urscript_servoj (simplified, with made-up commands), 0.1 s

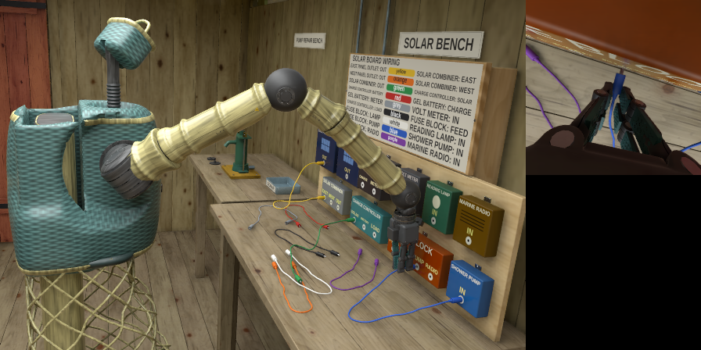R joints 129 25 -4 79 164 42 172, 856 -526 89, 11 0 -99, -6 -100 0, 14. Torso joints 654. Base. Camera -94 -1675 726, 36 90 -26, 93 -36 5
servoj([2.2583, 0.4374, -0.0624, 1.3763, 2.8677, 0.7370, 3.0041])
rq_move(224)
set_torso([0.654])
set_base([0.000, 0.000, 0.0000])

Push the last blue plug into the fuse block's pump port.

servoj([2.2466, 0.4361, -0.0555, 1.3536, 2.8701, 0.7482, 3.0032])
rq_move(238)
set_base([0.000, 0.000, 0.0002])
